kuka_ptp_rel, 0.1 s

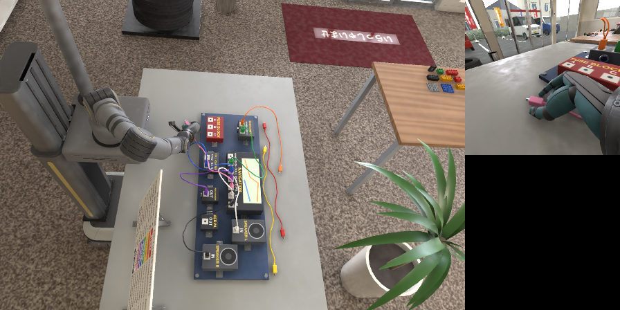R joints 56 69 41 128 -118 -20 73, 341 151 12, -36 67 -65, 88 48 0, 16, tips 13 19 104, 13 59 105, 6 36 63. Torso joints 581. Base. Camera 409 -710 1184, 10 52 -85, 99 -1 11

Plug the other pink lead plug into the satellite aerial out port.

PTP_REL {A1 0.03, A2 0.02, A3 0.03, A4 0.05, A5 0.06, A6 0.05, A7 -0.08}
GRIP(9.6)
SET_thumb({thumb_x 0.0, thumb_y 2.0, thumb_z 0.0})
SET_index({index_x 0.0, index_y -2.0, index_z 0.0})
